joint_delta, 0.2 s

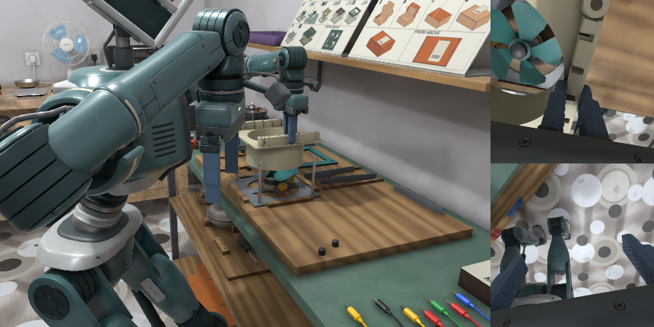R joints 113 68 -75 126 -60 113 -114, 300 -268 1099, 0 0 -100, 0 -100 0, 110. L joints 109 71 -91 123 -75 100 85, 354 289 1014, 0 -1 -100, 52 -85 1, 15. Torso joints 350. Base. Camera 441 -858 1333, -17 93 -33, 98 18 1

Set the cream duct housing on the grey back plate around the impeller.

L499496498504496504510485 B500500500
